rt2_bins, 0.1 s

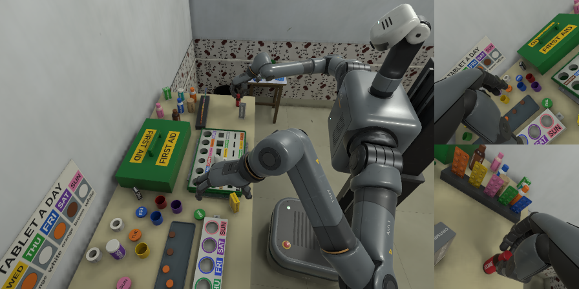R 536 -360 72, 0 0 -100, 100 0 0, 16, tips 17 32 124, 25 65 125, 6 63 125, -13 40 67. L 440 377 298, 0 0 -100, -100 0 0, 96, tips 17 13 122, 29 -106 123, 6 -107 125, -18 -107 121. Base. Camera 365 711 833, 19 -66 -73, -97 -25 -2

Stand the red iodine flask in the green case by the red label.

0 128 128 128 128 128 128 234 128 127 128 128 127 128 128 128 128 128 128 128 128 128 128 128 128 128 0 128 128 128 128 128 128 128 128 128 128 128 128 128 128 128
